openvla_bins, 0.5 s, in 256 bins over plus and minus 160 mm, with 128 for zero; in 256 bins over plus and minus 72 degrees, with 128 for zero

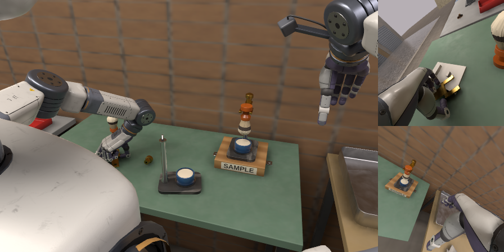R 284 -37 576, 1 88 47, 49 -41 77, 96, tips 15 -12 123, 21 106 124, 4 106 125, -13 107 122, -28 104 102. L -272 125 1015, -6 86 51, 95 -11 29, 24, tips 17 -19 107, 16 -73 108, 6 -43 74, -10 -40 66, -22 -39 60. Base. Camera 584, -1 -88 -47

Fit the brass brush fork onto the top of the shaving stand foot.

128 128 128 128 128 128 255 128 128 128 128 128 128 128 128 128 128 128 128 128 128 128 128 130 129 128 128 128 38 128 128 128 128 130 128 128 128 126 128 128 126 128 128 128 128 128 128
